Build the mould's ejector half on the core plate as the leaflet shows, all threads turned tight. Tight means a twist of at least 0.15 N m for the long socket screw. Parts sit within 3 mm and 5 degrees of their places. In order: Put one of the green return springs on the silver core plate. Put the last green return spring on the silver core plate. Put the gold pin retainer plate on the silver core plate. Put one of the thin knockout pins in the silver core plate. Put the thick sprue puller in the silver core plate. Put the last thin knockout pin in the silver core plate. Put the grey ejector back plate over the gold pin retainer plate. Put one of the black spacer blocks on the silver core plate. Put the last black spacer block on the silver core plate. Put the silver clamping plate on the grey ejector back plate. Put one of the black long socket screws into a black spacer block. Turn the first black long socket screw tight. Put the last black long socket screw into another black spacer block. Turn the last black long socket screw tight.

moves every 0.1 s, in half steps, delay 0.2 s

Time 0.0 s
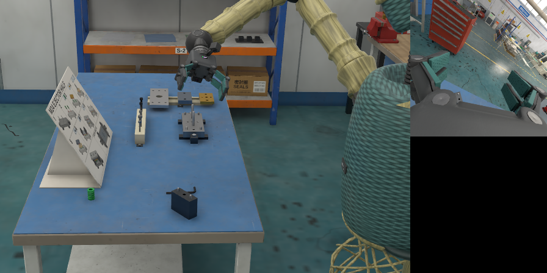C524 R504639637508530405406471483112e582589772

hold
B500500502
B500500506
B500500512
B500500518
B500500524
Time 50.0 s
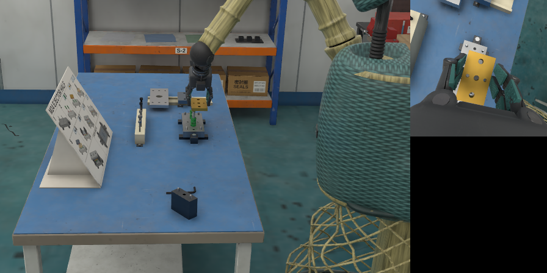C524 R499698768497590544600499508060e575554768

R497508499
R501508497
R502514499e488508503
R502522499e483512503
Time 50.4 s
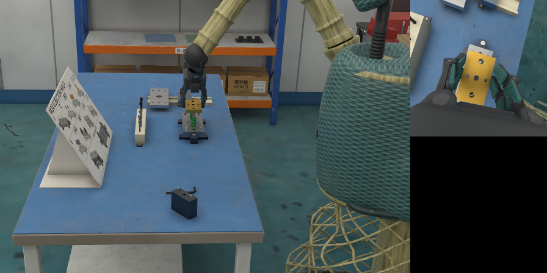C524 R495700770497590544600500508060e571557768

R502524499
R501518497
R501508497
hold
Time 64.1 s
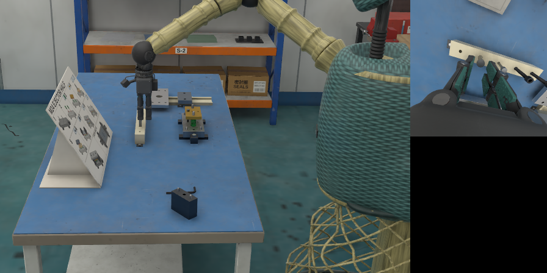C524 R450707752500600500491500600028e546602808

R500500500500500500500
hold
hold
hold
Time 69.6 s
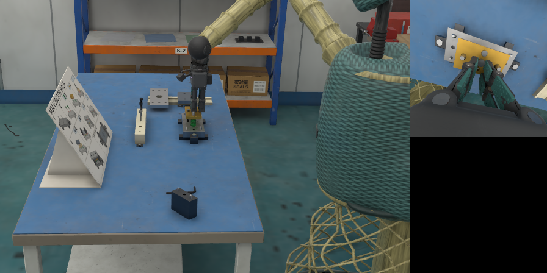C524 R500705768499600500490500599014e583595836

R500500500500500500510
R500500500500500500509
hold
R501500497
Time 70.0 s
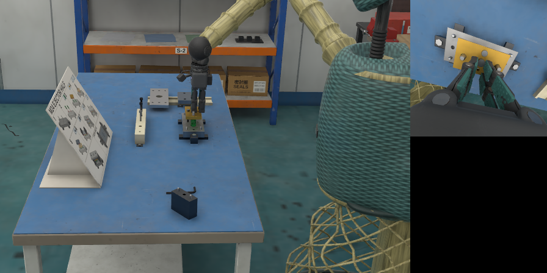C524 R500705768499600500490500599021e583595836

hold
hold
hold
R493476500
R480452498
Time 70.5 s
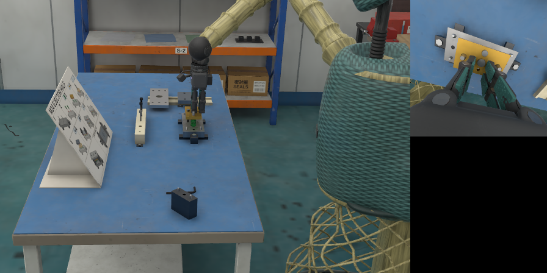C524 R500705768499600500490500599024e583595836

R449452494
R418468493500500500503e452500469
R400482495e437510464
R397490494500502500500e431512458
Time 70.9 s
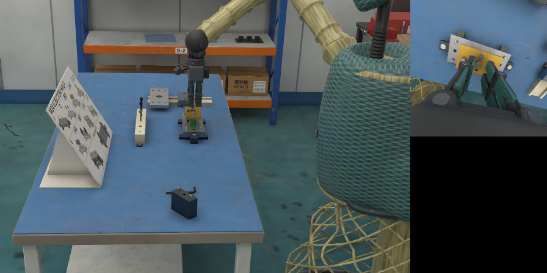C524 R496699768499600500490500600024e582592834

R399492493
R395492491
R396494492
R403496493498500501500
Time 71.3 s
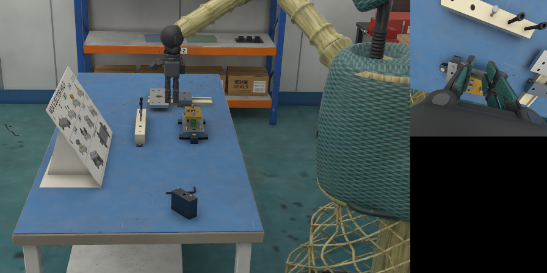C524 R472695766500600500491500600027e567595825

R430508494
R463522497
R486518500
hold
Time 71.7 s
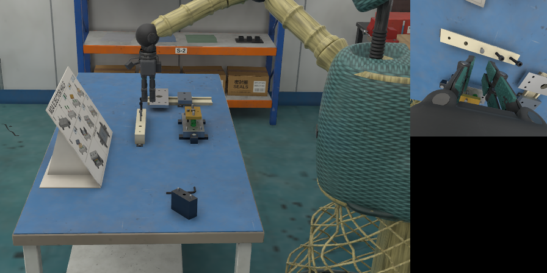C524 R452695765501600499491501600027e554599815

hold
hold
hold
hold
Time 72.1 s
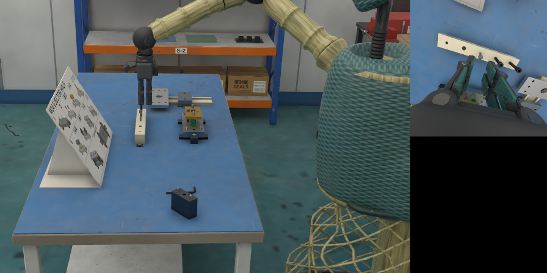C524 R450697765500600499491501600027e552601814

hold
R500514500e496510505
R499530498e490516504
R499538498e489516502
R501532497e493512500
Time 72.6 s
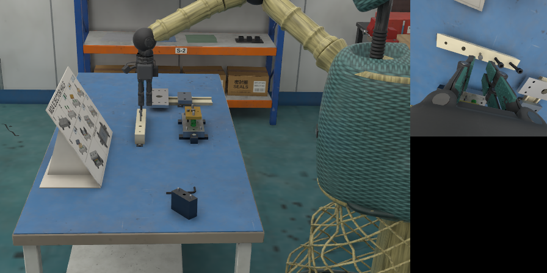C524 R450698765500600499491500600027e552601814

R502526499e493510500
R500520500e496508500
R499510498e497504499
R501502497e499502498
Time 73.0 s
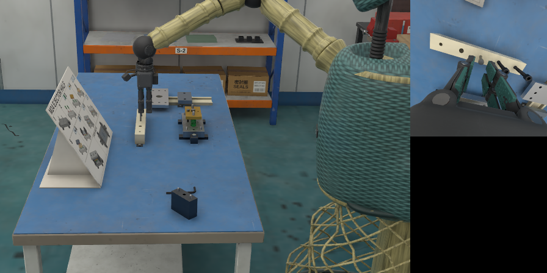C524 R450706764500600499491501600027e550604814

R502498499501500502473
hold
hold
hold
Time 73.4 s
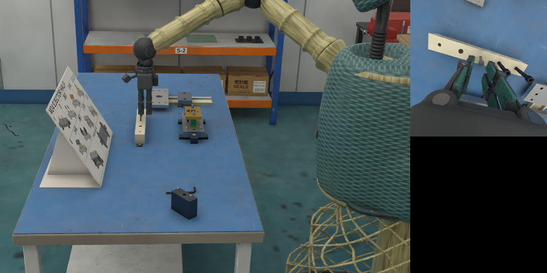C524 R450707764499600500491500600023e550605814

hold
hold
R499476498
R501452497
R506434498
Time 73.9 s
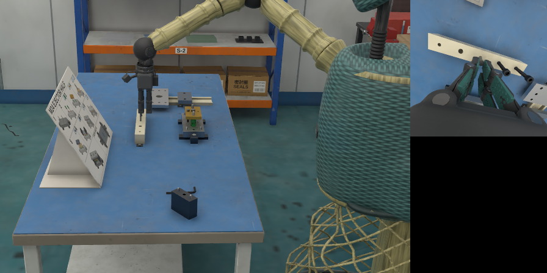C524 R450707764499600500491500600010e550605814

R516430499
R547438503e543470523
R577450506e562468539
R594462507e573468544
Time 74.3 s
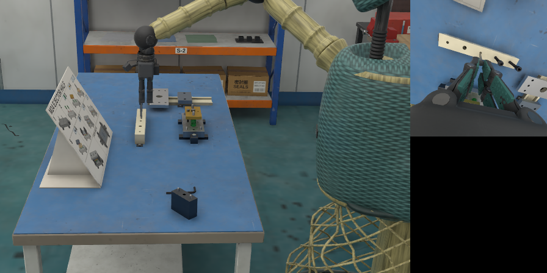C524 R451694764499600500491500600010e554599815

R600470505e574472543
R602474504e576476542
R603474506e576482542
R603474506e579486543
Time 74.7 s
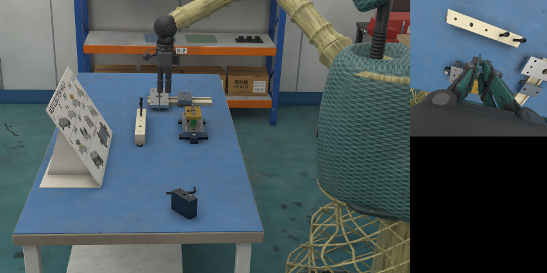C524 R470685766498600500491500600010e570592824

R602476509e581490541
R598488509e577498539
R589502506e565506535
R558522501
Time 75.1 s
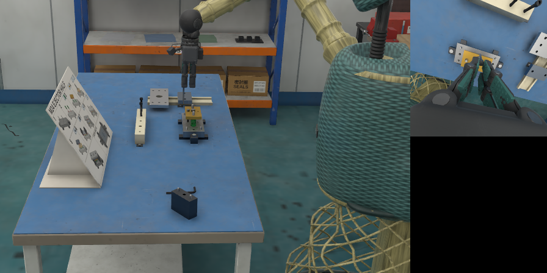C524 R493680768498600500491500600010e588588834

R526534500
R506526498
hold
hold
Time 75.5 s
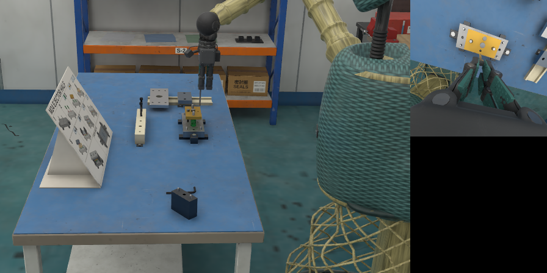C524 R506684768499600500491500600010e597590839

hold
hold
R499500498
hold
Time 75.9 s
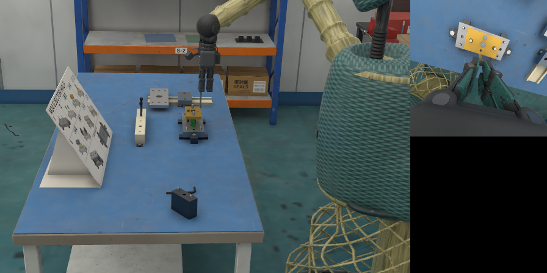C524 R506685769499600500491500600010e596590839

R499500498
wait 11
R502498499
hold
hold
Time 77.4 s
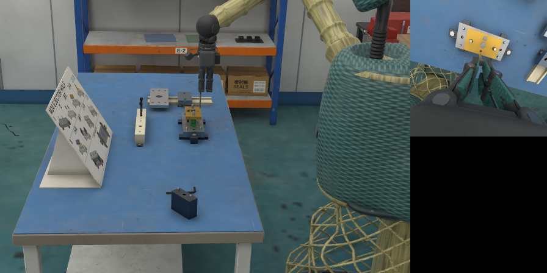C524 R506685768499600500491500600010e596590839

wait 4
R492506498
R485512498
R487514499
R496512500
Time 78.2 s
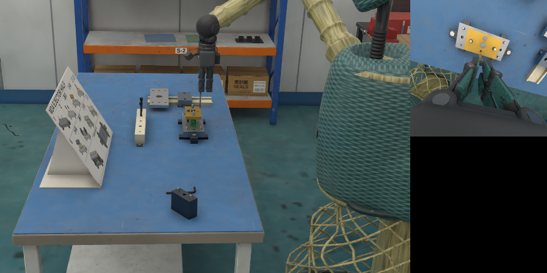C524 R506685768499600500491500600010e596590839

R499510498498500501500
R501510497
R501510497
R502512499
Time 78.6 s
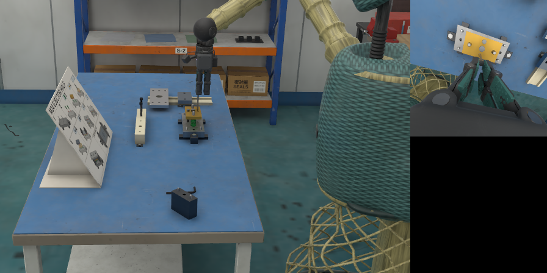C524 R504688768499600499491501600010e593591839

R500512500
hold
hold
hold
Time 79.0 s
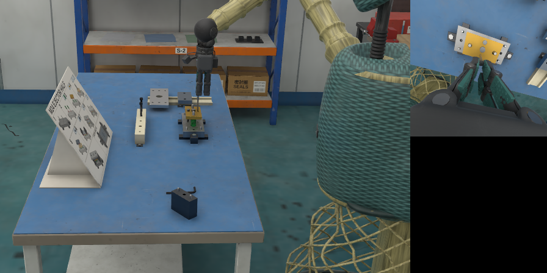C524 R504688768498600499491501600010e593591839

R500498500
R503486501
R510478501
R517480501502500499500
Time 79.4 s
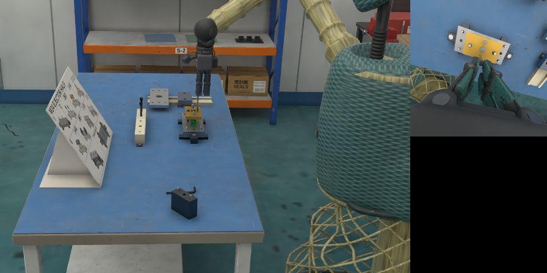C524 R504688768498600499491501600010e594591839

R512490500
R503498501
hold
hold
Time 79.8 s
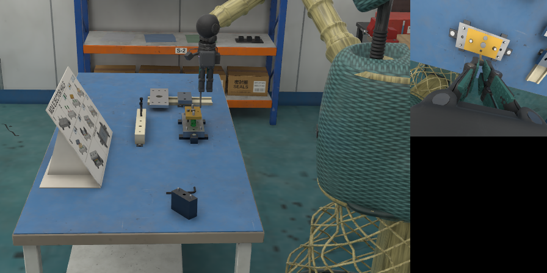C524 R506685768499600500491500600010e596590839

R502498499
hold
R499500498
hold
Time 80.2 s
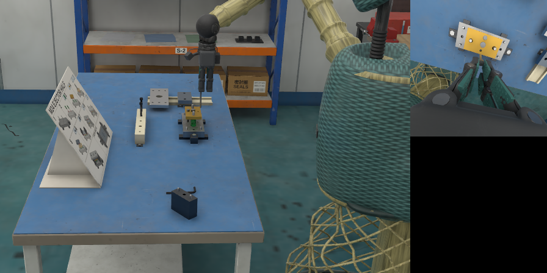C524 R506685769499600500491500600010e596590839

hold
hold
R495506496
R489512493501500502500
R490514495e486508500
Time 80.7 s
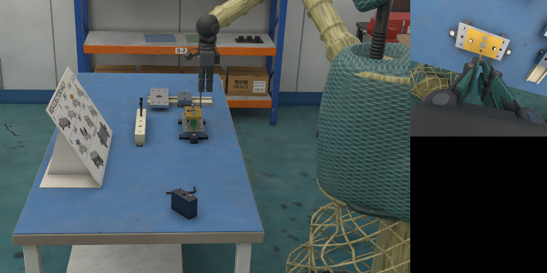C524 R506685768499600500491500600010e596589839

R496512498e492510505
R500510500e497504502
R499508498
R499508498
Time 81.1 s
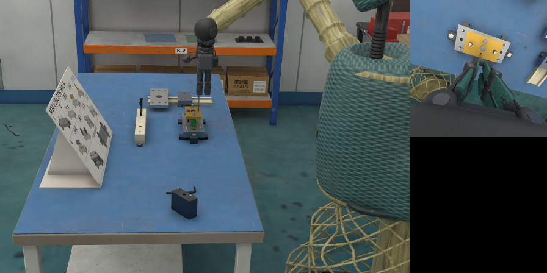C524 R504688768499600500491500600010e593591838

R500508500
R502506499
hold
hold
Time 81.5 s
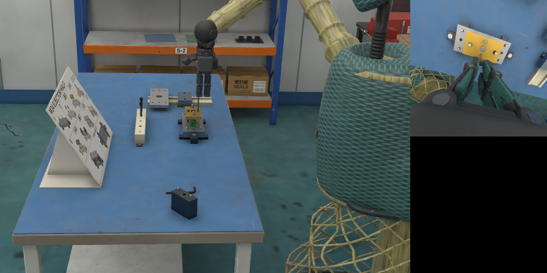C524 R504690768499600500491500600010e593591838

R500522500
R501544502
R499544503
R500532500
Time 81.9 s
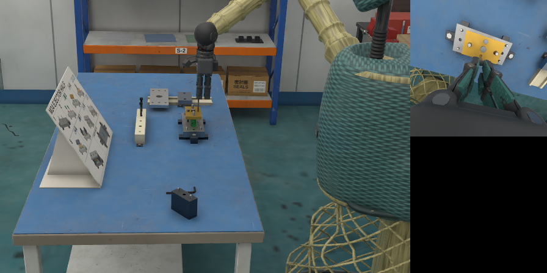C524 R504693768499600500491500600010e592591838

R502528499500500500500
R502530499
R500528500
R500524500e490514504
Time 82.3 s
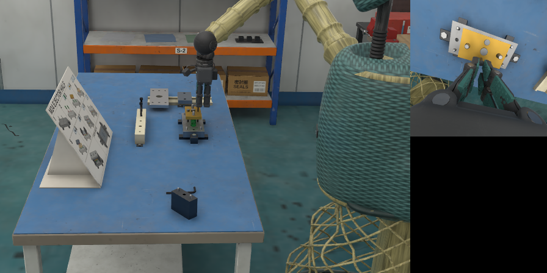C524 R504700768499600500491500600010e589593838

R501514497
hold
hold
hold
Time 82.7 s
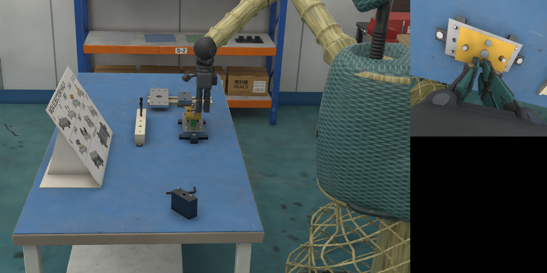C524 R504705768499600500491500600010e587596839

R500500500500500500512
hold
hold
hold
hold
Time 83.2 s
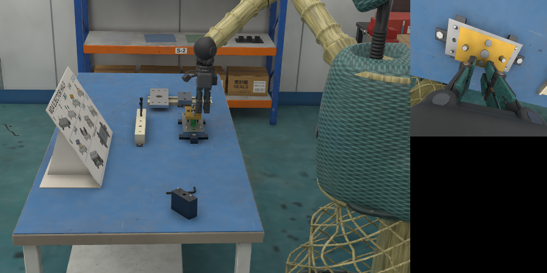C524 R504705768499600500491500600022e587596839

hold
R499474506501504502500
R495454518502510503508
R487460546506528506500
R479480575509544511515e533488508
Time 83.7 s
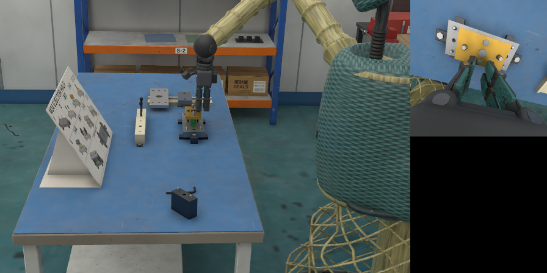C524 R504702769498600500493499600022e588595839

R475496591511552514500e531492509
R477506595513554513507e520490502
R477506590513554513500e511488495
R475506591514556515507e507486493
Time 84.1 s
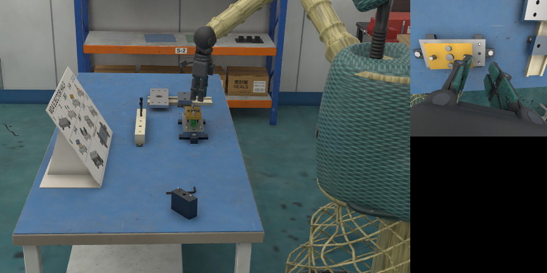C524 R499698786491599508527494596041e595592841

R474506594514556515500e502486492
R477506595513554513507e495488489
R476508593513554513500e490490488
R476506593514556515507e483492485
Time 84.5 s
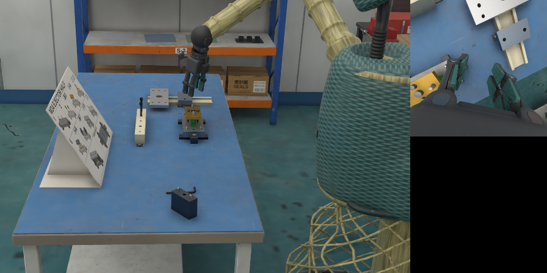C524 R494700806488597521564491576055e598590840

R476506593516556514500e478492483
R475506591516554514507e470494483
R476508589513552513500e466498484
R477508583513550513500e466502484
